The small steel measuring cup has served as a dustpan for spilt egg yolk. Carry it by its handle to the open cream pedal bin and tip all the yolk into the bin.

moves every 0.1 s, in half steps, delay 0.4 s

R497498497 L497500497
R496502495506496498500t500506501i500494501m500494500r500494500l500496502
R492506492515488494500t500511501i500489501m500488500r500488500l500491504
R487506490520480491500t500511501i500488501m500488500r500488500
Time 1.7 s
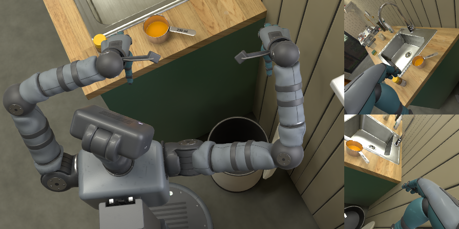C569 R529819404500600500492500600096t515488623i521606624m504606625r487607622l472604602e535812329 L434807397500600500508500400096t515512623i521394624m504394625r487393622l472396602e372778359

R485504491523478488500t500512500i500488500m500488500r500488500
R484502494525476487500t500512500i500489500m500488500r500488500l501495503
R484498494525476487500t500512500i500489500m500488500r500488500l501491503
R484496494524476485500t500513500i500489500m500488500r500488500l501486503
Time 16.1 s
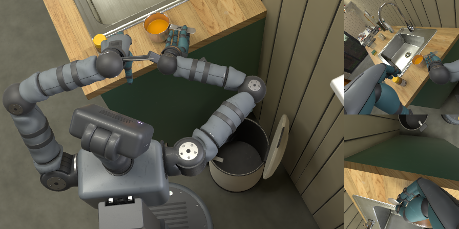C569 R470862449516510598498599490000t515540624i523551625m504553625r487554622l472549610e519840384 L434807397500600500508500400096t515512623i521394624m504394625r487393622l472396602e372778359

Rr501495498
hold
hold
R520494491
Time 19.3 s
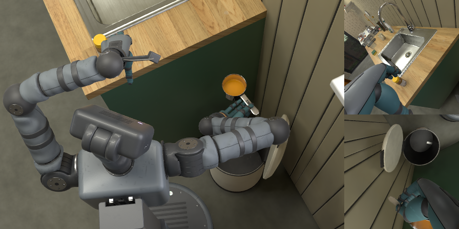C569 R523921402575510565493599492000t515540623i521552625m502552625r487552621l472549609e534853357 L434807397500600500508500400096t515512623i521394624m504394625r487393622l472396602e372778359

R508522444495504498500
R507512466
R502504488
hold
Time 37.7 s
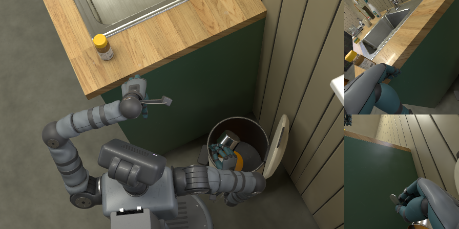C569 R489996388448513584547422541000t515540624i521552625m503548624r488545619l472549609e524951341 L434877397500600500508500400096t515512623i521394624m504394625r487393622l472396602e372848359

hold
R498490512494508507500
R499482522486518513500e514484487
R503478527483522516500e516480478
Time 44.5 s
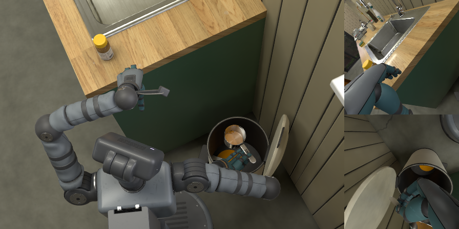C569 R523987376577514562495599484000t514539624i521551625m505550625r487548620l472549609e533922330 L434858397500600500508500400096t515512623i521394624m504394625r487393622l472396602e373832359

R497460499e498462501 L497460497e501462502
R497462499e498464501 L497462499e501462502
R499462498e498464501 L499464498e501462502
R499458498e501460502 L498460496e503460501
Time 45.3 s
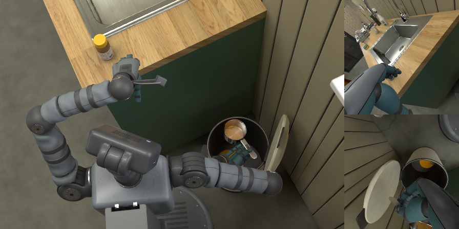C569 R523970376577514562495599484000t514539624i521551625m505550625r486548620l472549609e533905330 L434841397500600500508500400096t515512623i521394624m504394625r487393622l472396602e373814359

R497460499e498464501 L499462498e501462502
R497460499t502535481i498479489m499491495r503491495e498464501 L499462498e501462502
R499462498e498462501 L497462497e501462502
R499462498e499462503 L497462497e501460502
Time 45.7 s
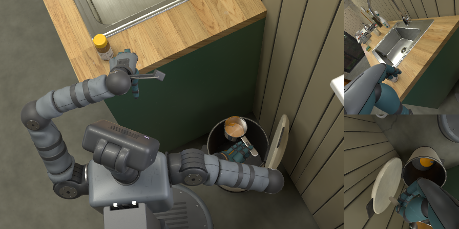C569 R523961376577514562495599484000t514539624i521551625m505550625r486548620l472549609e533896330 L434831397500600500508500400096t515512623i521394624m504394625r487393622l472396602e373805359

R499456498m502490494e501460502 L497458497e503460501
R499458498e500462500 L498460496e503462501
R499462498e500464500 L498462496e503462501
R497464499e498464501 L499464498e501462502
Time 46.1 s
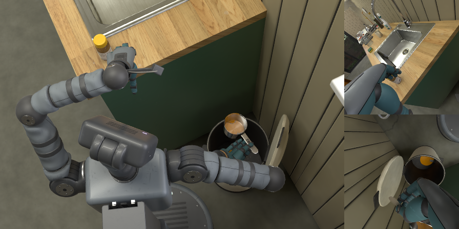C569 R523952376577514562495599484000t514539624i521551625m503550625r487548620l472549609e533887330 L434823397500600500508500400096t515512623i521394624m504394625r487393622l472396602e373796359

R497462499e498464501 L497464499e501460502
R499464498e497464499 L497466497e499462503
R499472498e496470500 L497472497e497464503
R499482498e496480502 L498482496e499476503
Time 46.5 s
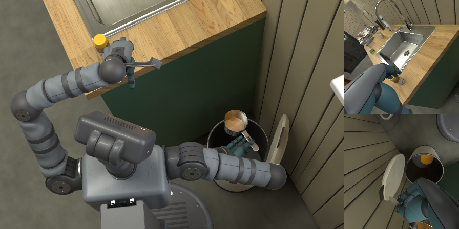C569 R523944376577514562495599484000t515539624i521551625m504550625r487547620l472549609e533878330 L434814397500600500508500400096t515512623i521394624m504394625r487393622l472396602e373788359

R499490498 L498492496e503490501
hold
hold
hold
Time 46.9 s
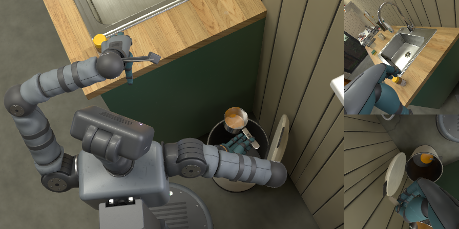C569 R523937376577514562495599484000t515539624i521551625m504550624r487547620l472549609e532871329 L434808397500600500508500400096t515512623i521394624m504394625r487393622l472396602e372779359

hold
R509486520502498499500 L497498497
R520474541504498500500
R527466552505496502500 L497498499
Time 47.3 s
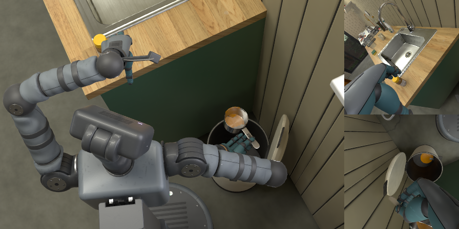C569 R523937376577514562495599484000t515539624i521551625m504550624r487547620l472549609e532869329 L434807397500600500508500400096t515512623i521394624m504394625r487393622l472396602e372778359

R529460557505496502500t502535481m501491495r503490494
R531452563507498501500
R533444566508498503500
R533434566508498503500m499492495r501492494
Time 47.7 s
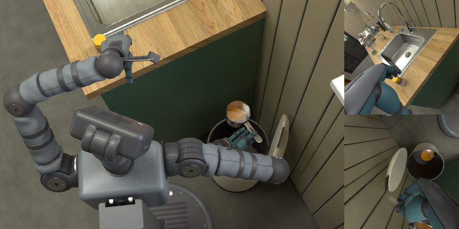C569 R526933382577513563495599485000t515539624i521551625m504550624r487547620l472549609e533867332 L434807397500600500508500400096t515512623i521394624m504394625r487393622l472396602e372778359

R532426564507498501500
R528420560505500502500
R526416554t502535481m500491495r501493495
R521412550503500501500
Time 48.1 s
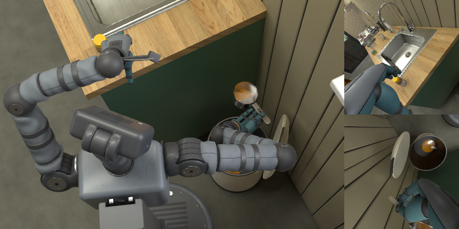C569 R533922397575512565493599490000t515539624i521551625m506550625r489547619l472549609e538856338 L434807397500600500508500400096t515512623i521394624m504394625r487393622l472396602e372778359

R515408546502498499500
R509404540r500494496
R504402535502496499500
R496400532502492499500
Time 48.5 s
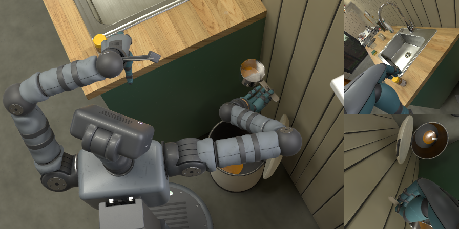C569 R540904410575511566492599493000t515539624i521551625m504550624r489548619l472549609e540839344 L434807397500600500508500400096t515512623i521394624m504394625r487393622l472396602e372778359

R487402530502490499500
R476404530502484499500
R463410531500478500500
R446422532500472500500m502490494
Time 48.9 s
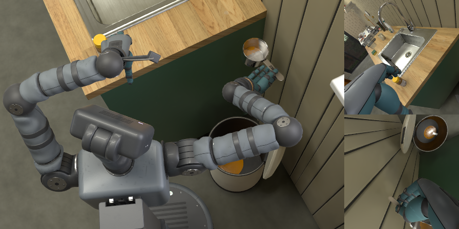C569 R542883419573510568493599493000t515539624i521551625m503550624r488548618l472549609e538821346 L434807397500600500508500400096t515512623i521394624m504394625r487393622l472396602e372778359

R434436533502468499500
R424450535502466499500
R417464536500466500500m498492496
R411476536500468500500
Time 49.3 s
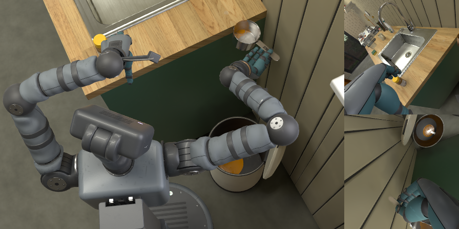C569 R535863427563510577494599492000t515539624i521551625m503550624r488548618l472549609e533808343 L434807397500600500508500400096t515512623i521394624m504394625r487393622l472396602e372778359

R408486535502470499500
R408492533502474499500m500490495r502494497
R407496532501478502500
R403502527501480502500e458480560
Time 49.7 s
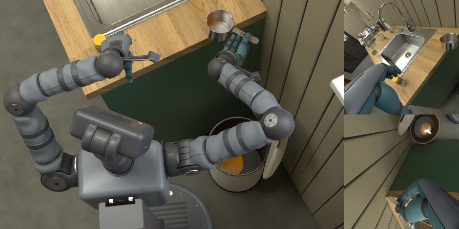C569 R517853436541510591496599491000t515539624i521551625m506550624r488548618l472549609e530802345 L434807397500600500508500400096t515512623i521394624m504394625r487393622l472396602e372778359

R405504522500484500500m503489494r501495497e462496564
R411506517498490496500e465508565
R420510513499494494500e462512564
R433520505499496494500e465518561
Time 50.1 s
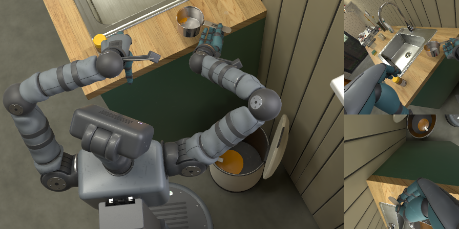C569 R495852444523510597498600490000t515539624i521551625m502550625r489548618l472549609e522796356 L434807397500600500508500400096t515512623i521394624m504394625r487393622l472396602e372778359

R448528501499498494500e472526556
R469534498498498494500m503489493r500496497e485534546
R486538497498498496500e495536535
R497532497e496526521
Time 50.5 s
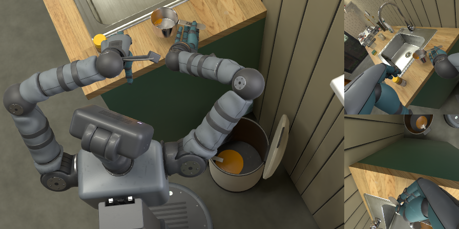C569 R476855448517510598503599489000t515539624i521551625m502549624r489548618l472549609e513796370 L434807397500600500508500400096t515512623i521394624m504394625r487393622l472396602e373778359

R498524496499500498500m501490494r500496498e496516515
R498512496
hold
Rm498492496
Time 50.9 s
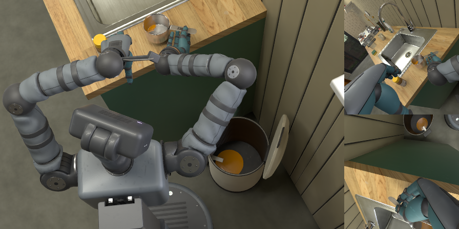C569 R470862448517511598506599488000t515539624i521551625m504550625r489549618l472549609e509802380 L434807397500600500508500400096t515512623i521394624m504394625r487393622l472396602e373778359

R498500496
hold
Rt502535481m499490494
Rt502534483
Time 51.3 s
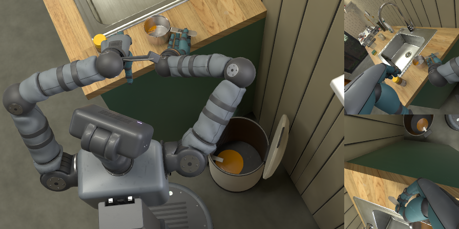C569 R470865448517511598507599488000t516539624i522551625m508550624r488548618l472549609e509804382 L434807397500600500508500400096t515512623i521394624m504394625r487393622l472396602e373778359

Rt500517493i499490495m499495497r501498499
R497500499t499500500i500501500m499500500r500501500
R497500499499500503500t500499500m500501500l500501500
R497496499498500505500t500498500i500501500m500502500r499502500l500502500
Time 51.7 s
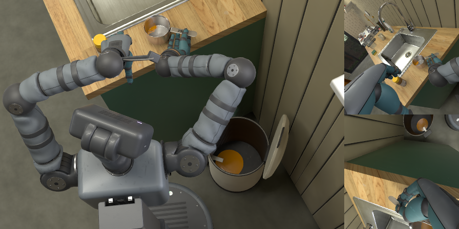C569 R470865448517511598507599488000t516539624i521551625m507550625r488549618l472549609e509804382 L434807397500600500508500400096t515512623i521394624m504394625r487393622l472396602e373778359

R499492498497502508500i500502500m500502500r500502500l500503500
R499492498496502511500t500498500i500503500m500503500r500503500l500504500
R497492499496500511500t500492500i500510500m499510500r500507500l499512501
R497494497497500508500t500489500i500513500m499513500r499514501l500518500
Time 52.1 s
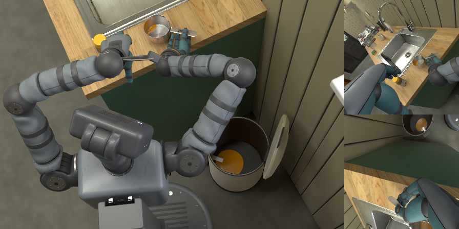C569 R470866448516512598506599487001t516537624i522553625m507552625r488550619l472549609e509805382 L434807397500600500508500400096t515512623i521394624m504394625r487393622l472396602e373778359

R500496491498500505500t500492500i499511500m498512500r500514502l500514500
R506494480r501514502l501508499
R511488471r501505502l501504499
R517478469r500500501
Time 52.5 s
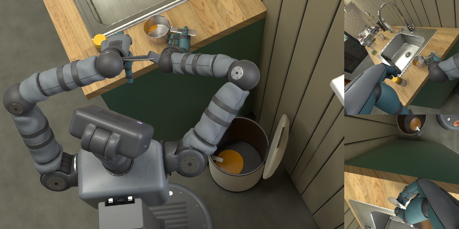C569 R470864448516516597499599484011t516532624i522559625m506558625r487556619l472557610e511805380 L434807397500600500508500400096t515512623i521394624m504394625r487393622l472396602e373778359

R520468470
R523458473
R526448474
R528442475e533506455
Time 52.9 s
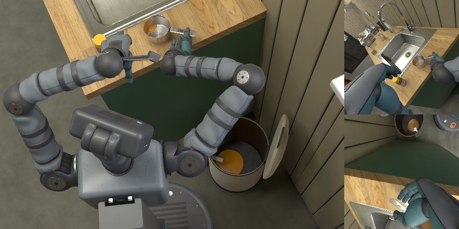C569 R472863445516517597497599483026t516526624i521567625m505567625r488571621l472569609e515804377 L434807397500600500508500400096t515512623i521394624m504394625r487393622l472396602e373778359

R528442479
R523446483
R515460489
hold
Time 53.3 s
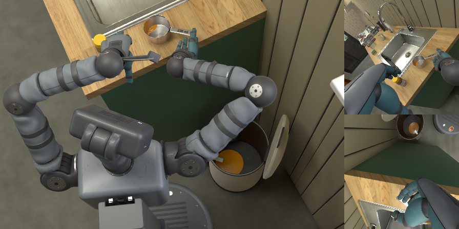C569 R477854439516517597497598483026t516526624i521567625m505568625r487568622l473570609e521803367 L434807397500600500508500400096t515512623i521394624m504394625r487393622l472396602e373778359

hold
hold
hold
hold
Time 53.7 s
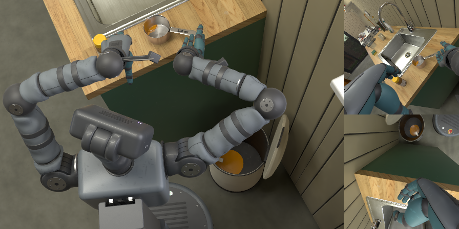C569 R483843435516517597497598483026t516526624i521567625m505568625r487568622l473570609e527804359 L434807397500600500508500400096t515512623i521394624m504394625r487393622l472396602e372778359

R498498494
hold
hold
hold
